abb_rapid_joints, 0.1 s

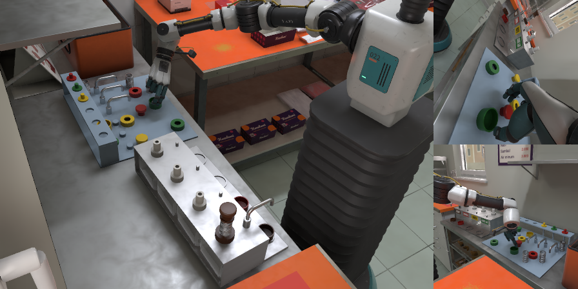R joints -6 73 49 126 -64 -120, 302 -685 867, 30 -21 -93, 57 82 0, 62, tips 14 8 124, 24 86 125, 6 85 125, -10 40 66, -21 39 59. Torso joints 395. Base. Camera 1085 408 1834, -54 -52 -67, -74 67 7
MoveAbsJ [-6.2,73.1,49.4,125.6,-64.5,-119.8], vmax, fine, tool0;
g_MoveTo 62.2;
Set_thumb [14.5,8.2,124.3];
Set_index [23.6,85.5,125.2];
Set_middle [5.8,85.2,125.3];
Set_ring [-9.7,40.2,65.9];
Set_little [-21.4,39.1,59.4];
Set_torso [395.2];
Set_base [0.0,0.0,0.0];

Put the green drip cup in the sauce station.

MoveAbsJ [-11.6,74.1,49.5,131.6,-57.5,-120.5], vmax, fine, tool0;
g_MoveTo 61.9;
Set_index [23.6,85.2,125.2];
Set_middle [5.8,85.6,125.3];
Set_ring [-9.7,40.2,65.6];
Set_little [-21.1,39.2,59.2];
Set_base [-0.1,0.1,0.0];
